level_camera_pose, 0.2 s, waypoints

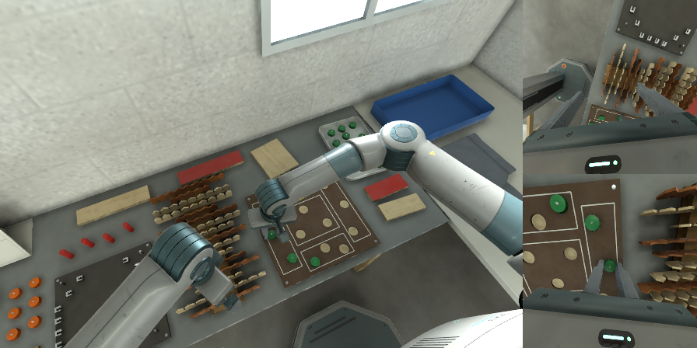R 9 856 309, -1 100 0, -98 -1 -18, 28. L -128 662 118, 0 100 0, -76 0 65, 128. Base. Camera 880, -2 85 53, 100 3 0
R502714327499600500402499482028 L468666279500600500424500565128 B500500500

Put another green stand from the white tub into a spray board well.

R502714327499600500402499482042
